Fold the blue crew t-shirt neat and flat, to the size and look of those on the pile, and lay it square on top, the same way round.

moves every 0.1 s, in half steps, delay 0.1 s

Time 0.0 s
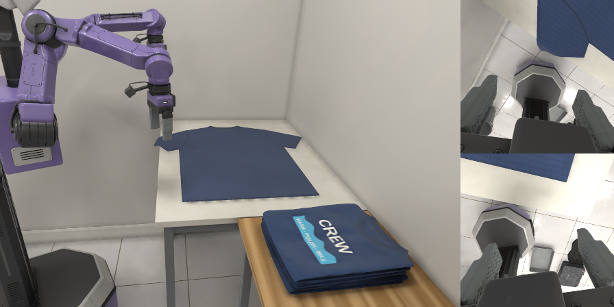C526 R450603493500600500553500415094e368530499 L423583614500600500554500416094e343543593

hold
R517490489501506499500
R542474471501516496500
R567460455500524494500
R580454445502528493500
R585452444502530493500
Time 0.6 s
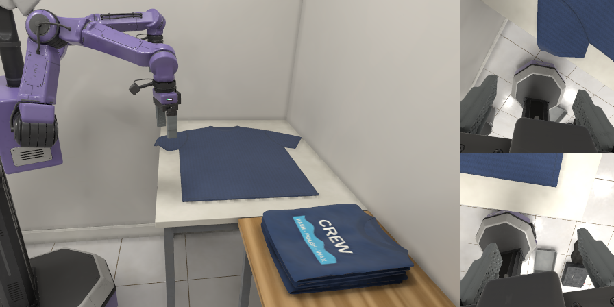C526 R459598487502600501544499410094e375529496 L423583614500600500554500416094e343543593

R585452444502530493500
R585450444502530493500e568510473
R583450442502530493500e570514472
R585452444500530492500
R585452444500530492500
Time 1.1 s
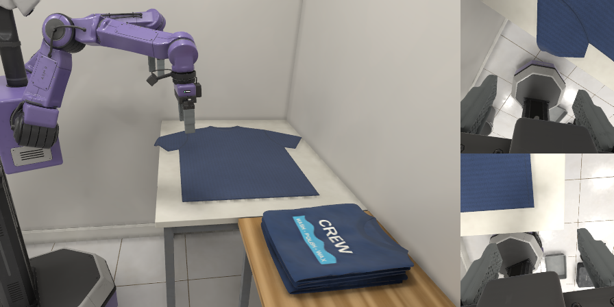C526 R476588475507600501524499403094e390531489 L423583614500600500554500416094e343543593

R585452444500530492500
R583450442502530493500
R585450444503530492500
R585450444503530492500
R567462455502524493500
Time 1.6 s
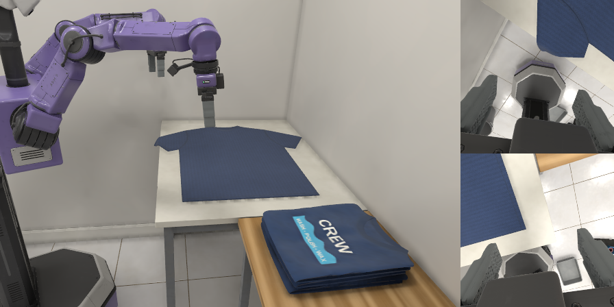C526 R494578464512599500502500400094e406538478 L423583614500600500554500416094e343543593

R540478472
R516490490500506497500
hold
R499496501
hold
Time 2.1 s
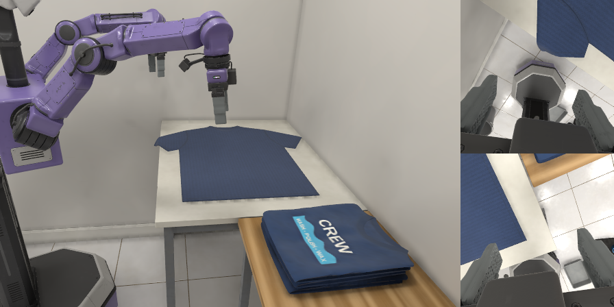C526 R499575460514599500495500400094e411542474 L423583614500600500554500416094e343543593

L500498500
R500492500e500492506 L500492500e500492500
R499478501e500478506 L500478500e500478500
R499460501e501462504 L499460501e500460500
R499444501e501452499 L499444499e500450500
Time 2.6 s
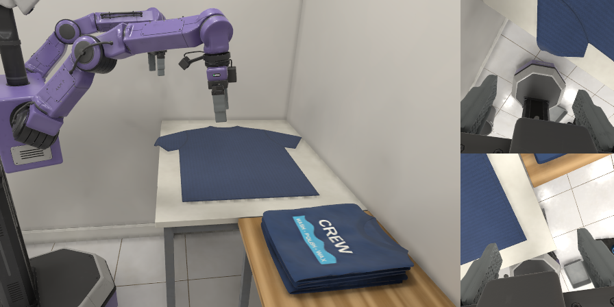C526 R499572460514599500496500400094e411539475 L423580614500600500554500416094e343540593

R499434499e503448494 L499434499e503448500
R500436500e503448494 L499436499e503448500
R501442499e503448497 L500442500e503448500
R500448500e500446500 L501446501e500446500
R500444500e500446500 L501446501e500446500
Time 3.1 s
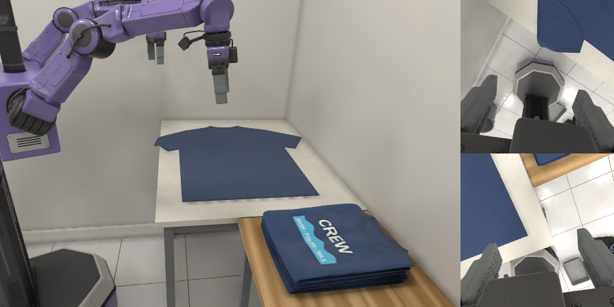C526 R499559460514599500496500400094e412528474 L423567614500600500553500416094e343529593

R500446500e500444500 L500446500e500446500
R500444500e500446500 L499446499e500444500
R500446500e500446500 L499444499e500444500
R500444500e500446500 L500444500e500444500
R500448500e499444501 L499448501e500444500
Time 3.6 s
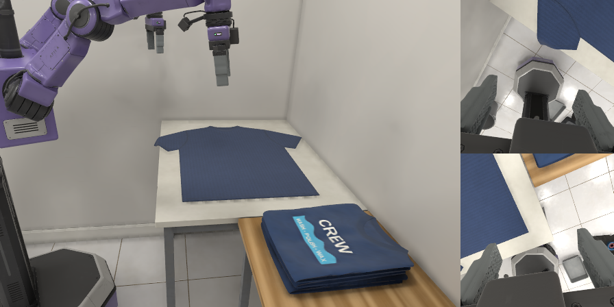C526 R499548460514599500496500400094e412517474 L423556613500600500554500416094e343518593

R499458501e496442507 L499458501e497442500
R499474501e496458507 L499474501e497458500
hold
L500498500
hold
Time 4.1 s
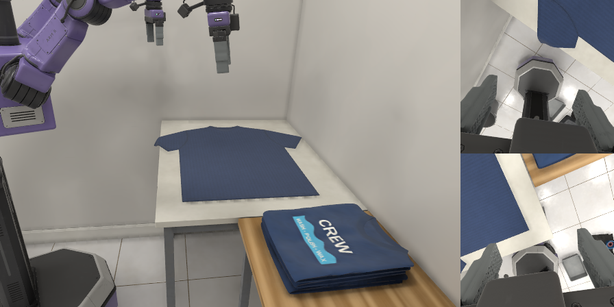C526 R499542460514599500496500400094e411509475 L423551614500600500554500416094e343510593

hold
hold
hold
B502500498
B509500490
B523500476
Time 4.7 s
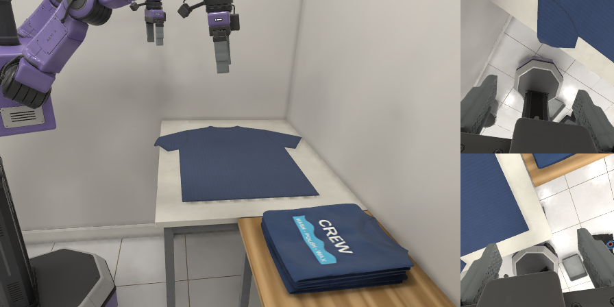C526 R499542460514599500495500400094e412510475 L423550613500600500553500415094e344510594

R504502499 L507502502 B537499459
B550498446
R514508497 L516506499 B559497436
R507506496 B564496432
R501502496500502500500 B565496430
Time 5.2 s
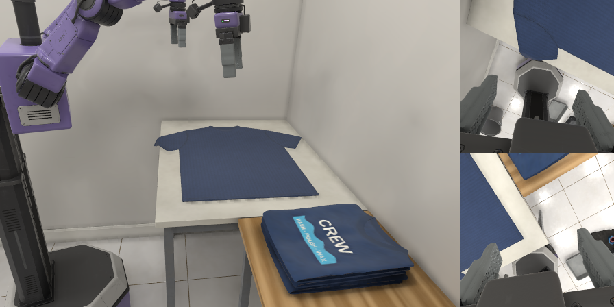C526 R507542440514599497479500402094e425510469 L459551605500600500538500408094e382510598

B562496434
B556497442
R497498500500500500500 B546498452
L496498501 B533498465
R494496503 B518499479
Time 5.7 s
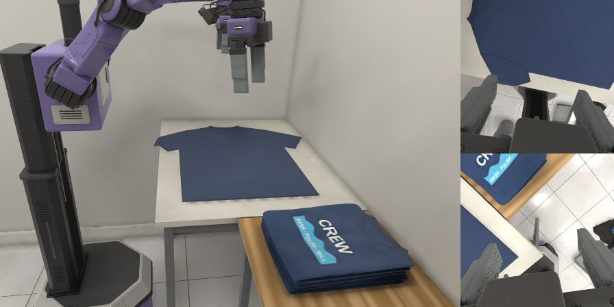C526 R514543414512599494458500409094e438510460 L501551585500600500518500402094e420510595

hold
R489492505 L487494504
hold
hold
L506502500
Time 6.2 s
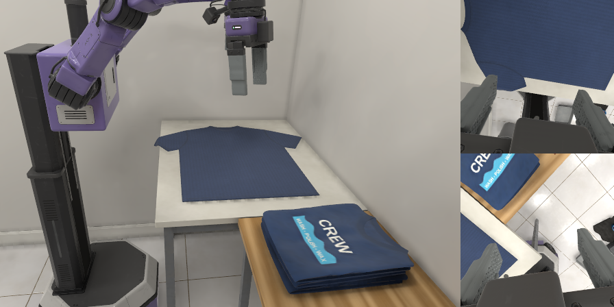C526 R512542412513599494456500410094e438510460 L503550583500600500516500401094e422510595

hold
hold
hold
R496496501
hold
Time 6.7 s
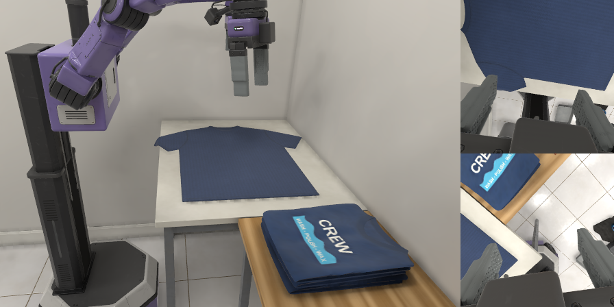C526 R513542412513599494456500410094e439510460 L504550583500600500516500401094e422510595

hold
hold
hold
R488522520500496500497 L480520508500500500497
R478546538501492501500 L463544513500500500494
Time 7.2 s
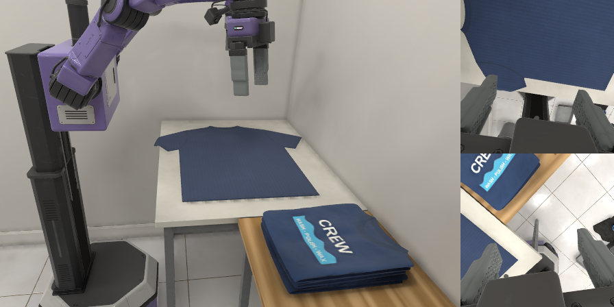C526 R513542412513599494456500410094e438509460 L504551582500600500516500401094e422510595

R468568556500488503500 L447564520
R462572562500486503493 L440568524500500500497
R462576564500486503500 L439572526
R463582563501486504496 L437574524500500500497
R463588566501484504500e477488569 L436578523
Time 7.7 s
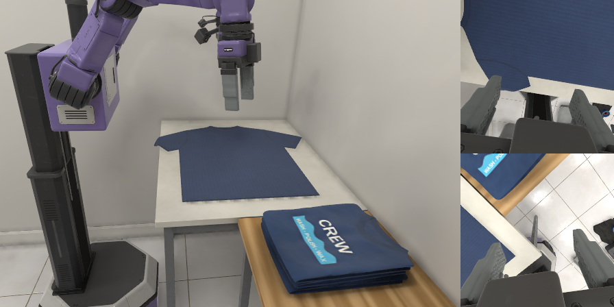C526 R507556423512599495464500407080e432503475 L493564587500600500516500401082e410501599

R460590569500484506496 L434580524500500500496
R459592573500482506500 L430584526
R456594576500482506495 L427588528500500500496
R455598577501482504500 L424592528
R453602578501482504496 L422594528500500500496
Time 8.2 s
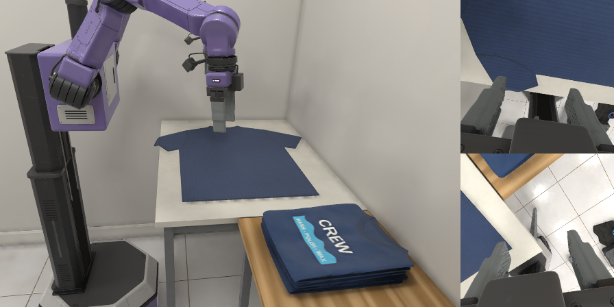C526 R499576437509600496476499403071e427501488 L479581592500600500516500401074e400497603

R453604578501482504500 L422594528
R453606581501482504495e489508546 L422594528500502500496
R453604581501482504500e489504532 L423594530
R453604581501482504496e493502518 L422596528499500501496
R453602578501482504500e493496498 L423594530
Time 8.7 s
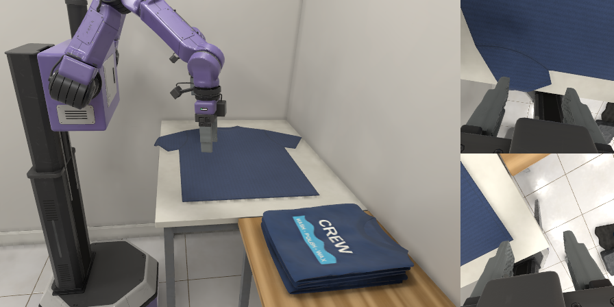C526 R489597454506600498489499401058e424502496 L463601598501600500515500401062e396496606

R456596573501482504500e499498490 L427586525501500501500
R469566552e502498490 L449560519
R484534529
R496510510 L491510503500500500500
hold
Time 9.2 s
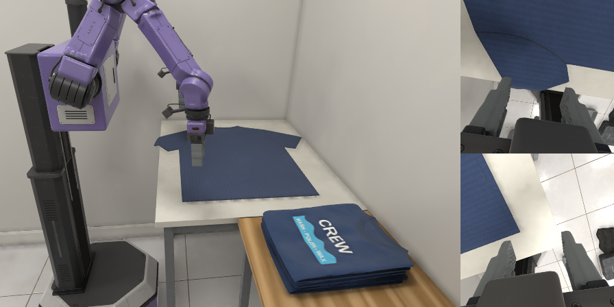C526 R483612465504600499498499400058e424502495 L452615602500600500515500401062e397496607

hold
hold
R488528522501494501496 L477526508500500500497
R475558543500488503492 L457552516500500500494
R463582563501484504500e523512498 L439574523
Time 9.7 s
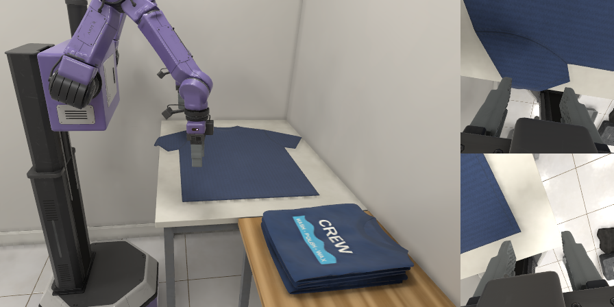C526 R482614467504600499499500400050e425502495 L451617602500600500515500401056e398497608

R462586567500484503497e528514495 L437578524500500500497
R463582566500486503500e531516495 L437576524
R465580562500486503497e535522502 L440572521500500500497
R465576559501486504500e538526508 L442570520
R466572555503488503500 L447566520
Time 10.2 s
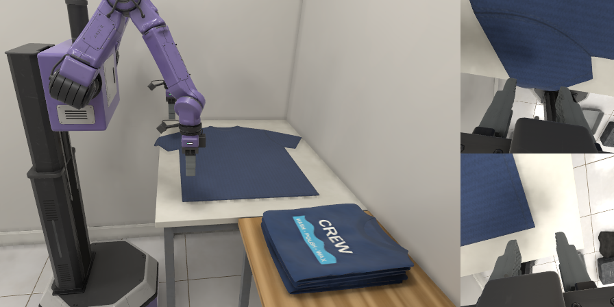C526 R474632480501600499510499401044e432506495 L438632607500600500515500401050e406501609

R477550539501492501500 L463546516
L480524508
hold
hold
hold
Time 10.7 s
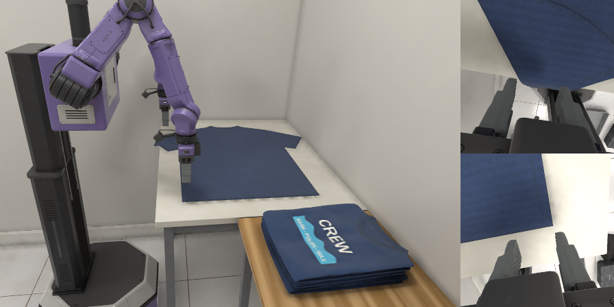C526 R471640486500600500515500401044e436509496 L432640610500600500515500401050e411503609

hold
R501500501
hold
R501500501 L500500500
hold
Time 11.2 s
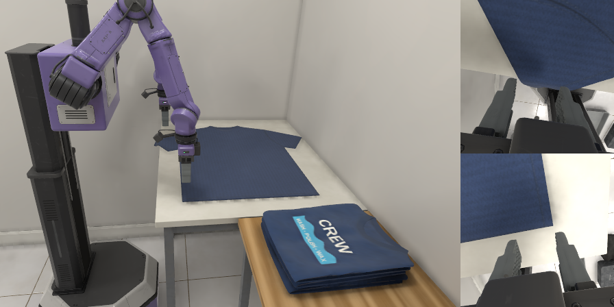C526 R471640487500600500515500401044e436509496 L432640609500600500516500401050e411503609

hold
R499534504 L493534498
R497566508 L489566497
R496590510 L487588496
R498588507 L493586496
R499570504 L496570496
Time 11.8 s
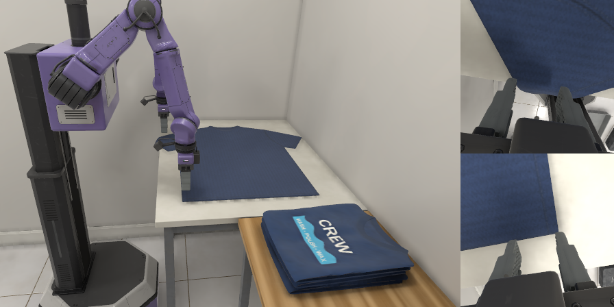C526 R471652488500600500515500401044e445517494 L431652609500600500516500401050e424513607

R497550503 L494550497
R497532503 L496532499
R497522500 L497522500
R500512500
hold
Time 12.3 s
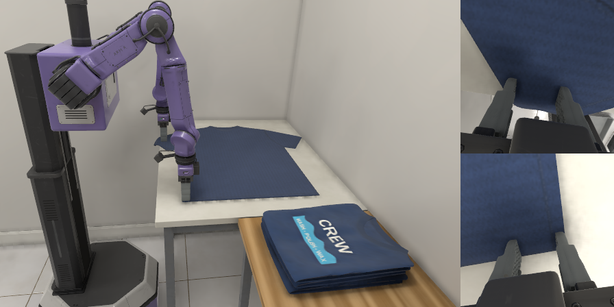C526 R470659488500600500515500401044e450523492 L430659609500600500516500401050e431520606

hold
hold
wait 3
R501504501500500500492 L500502500500500500490
R500504503500500500490
R500504506
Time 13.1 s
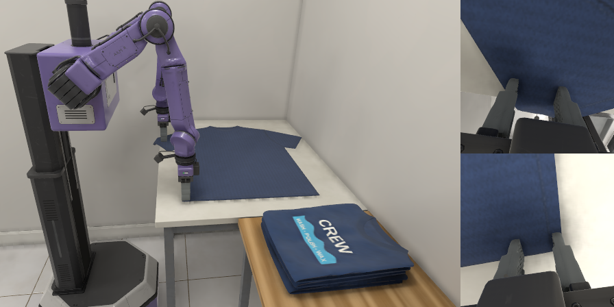C526 R470659488501600500515500401034e450523492 L430659609500600500515500401040e431520606

R498504507501500501492 L501504501501500501490
R498504507 L501504501501500501490
R498504507501498501496 L501502501501500501495
R498504507 L501504501500500500500
R498504507500500500494 L501504501500500500490
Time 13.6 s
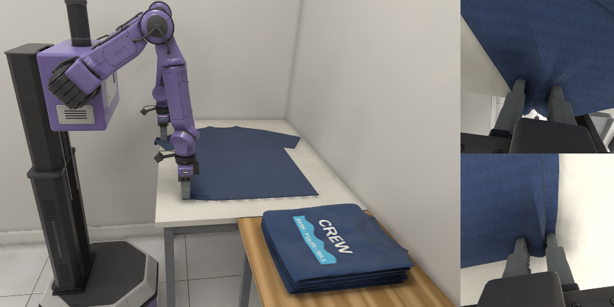C526 R470659489501600500515500401023e450523493 L430659609500600500515500401031e431520606

R500504508
R500504508500500503495 L501504501500500500490
R500504508 L500502500500500500492
R498504507501500501496 L501502501500500500490
R498504507 L501504501501500501496
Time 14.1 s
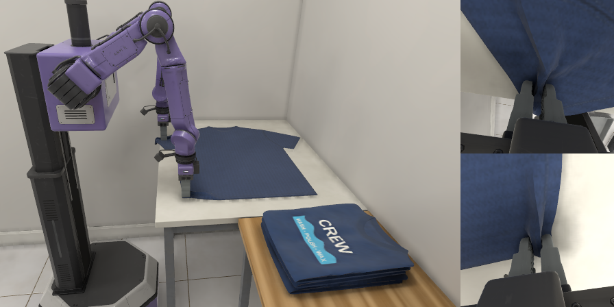C526 R470659491500600500515500401010e450523495 L430659609500600500515500401012e431520606

R498504507500500500495 L501504501501500501494
R498504507500500500495 L500504500501500501495
R498504507
R498504507
R498504507
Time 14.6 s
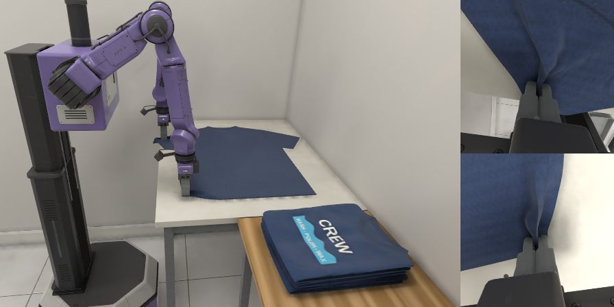C526 R470659492501600500515500401005e449523495 L430659609500600500515500401005e431520606

R500504506500500503490 L500504500500500500490
hold
hold
hold
hold
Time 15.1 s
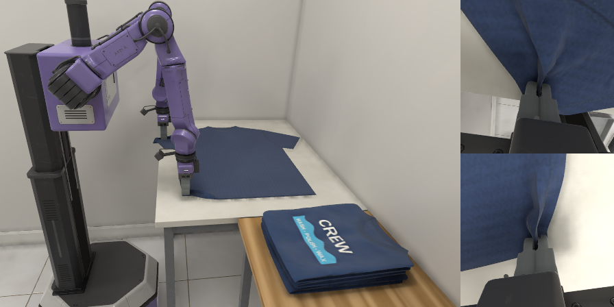C526 R470659493500600500515500401004e449523496 L430659608500600500515500401004e431520606

hold
R501490501500500503500 L503476503
R503474500500500506500 L506448503499500501500
R507462502500500508500 L514426503500500503500
R508458500498500510500 L520418503
R513460502498500510500 L528422503500500503500
R518462502498500510500e480486517 L535424505
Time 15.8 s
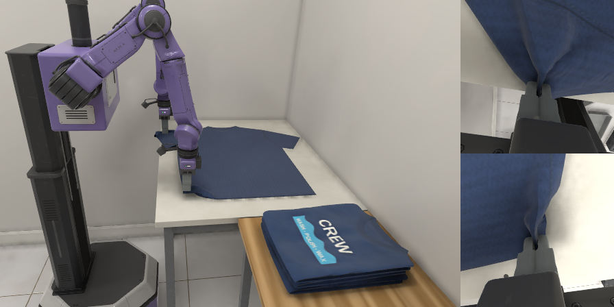C526 R471654493495600499515500401004e445519500 L432648609499600500515500401004e419508608

R525464503498500510500e486488503 L545430507
R530466505498500510500e493490493 L552434508500500503500
R531468506498500510500e499492487 L559438510
R532470505498500510500e505496485 L565442510500500503500e471488525
R537474504498500510500e507500487 L572448511e485496525
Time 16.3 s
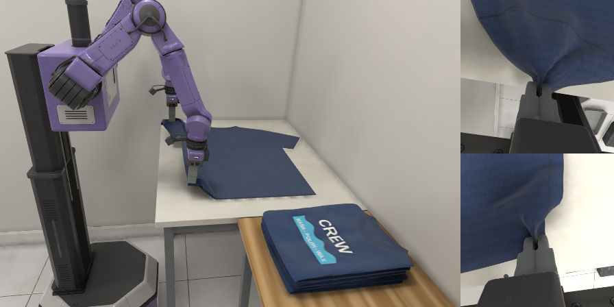C526 R476646494488599498515500401004e443517499 L442633611498600500515500401004e408502612

R541478505497500508500e512506486 L576456513e498504521
R542482506497500508500e517510483 L582462513499500501500e511510514
R542484506497500508500 L585470513e522516512
R545488507500500508500 L587476513500500503500e532522511
R547490505500500508500 L587484513e539528509
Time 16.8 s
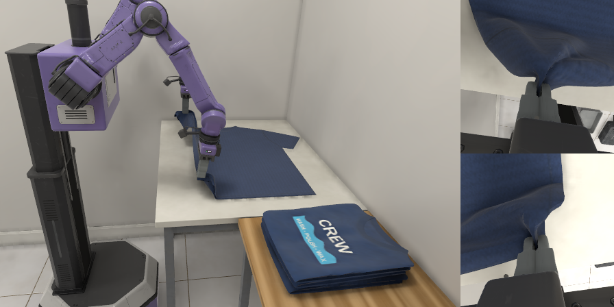C526 R484642495482598497515500401004e446519497 L458625613496600499516500401004e410504616

R547494508500500508500 L590492513e545534507
R547498508498500510500 L589498514e549538505
R545502507498500510500 L589506514500500500500e554544504
R545506507498500510500 L587512513499500501500
R544510505498500507500 L585520513
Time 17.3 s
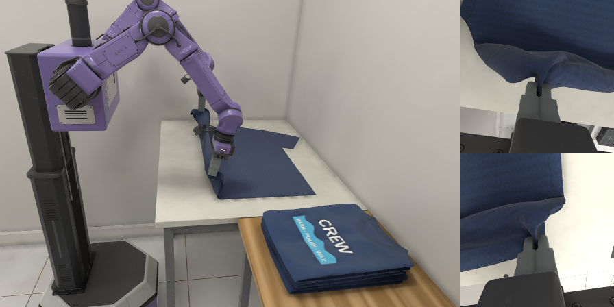C526 R494641497475597496515500401004e452526496 L477624616495600499516500401004e420512617

R542512506498500507500 L580526511
R539516506497500508500 L576534513500502500500
R537518506498500510500 L572540511
R534522503498500510500 L566546511500500500500
R531524503500500508500 L561552508
